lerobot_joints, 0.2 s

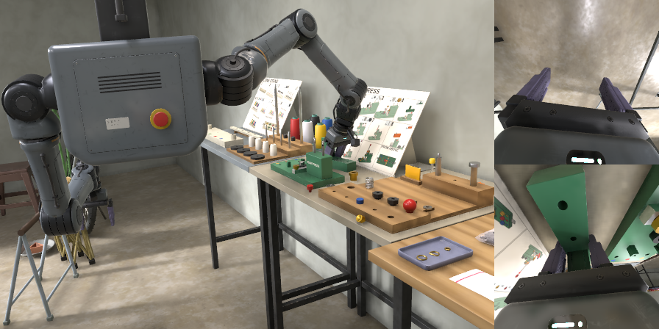R joints 125 42 132 86 48 17 122, 401 -646 828, 39 16 -91, -38 93 0, 44. L joints 7 0 -4 95 3 -102 2, 469 220 672, 0 0 -100, 0 100 0, 94. Torso joints 330. Base. Camera -1126 -71 1268, 95 -16 -26, -19 -98 -7
{"right_j1.pos": 124.9, "right_j2.pos": 41.6, "right_j3.pos": 132.2, "right_j4.pos": 86.2, "right_j5.pos": 47.8, "right_j6.pos": 17.2, "right_j7.pos": 121.7, "right_grip.pos": 47, "left_j1.pos": 6.5, "left_j2.pos": 0.0, "left_j3.pos": -4.3, "left_j4.pos": 95.0, "left_j5.pos": 2.7, "left_j6.pos": -101.5, "left_j7.pos": 1.7, "left_grip.pos": 100, "t1.pos": 330.1, "forward.pos": 0.0, "left.pos": 0.0, "turn_left.pos": 0.0}

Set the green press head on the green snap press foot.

{"right_j1.pos": 127.9, "right_j2.pos": 39.7, "right_j3.pos": 129.5, "right_j4.pos": 88.7, "right_j5.pos": 48.5, "right_j6.pos": 17.5, "right_j7.pos": 122.0, "right_grip.pos": 36, "left_j1.pos": 6.7, "left_j2.pos": 0.0, "left_j3.pos": -4.5, "left_j4.pos": 94.8, "left_j5.pos": 2.7, "left_j6.pos": -101.4, "left_j7.pos": 1.8, "left_grip.pos": 100, "t1.pos": 330.4, "forward.pos": -0.1, "left.pos": 0.0, "turn_left.pos": 0.0}
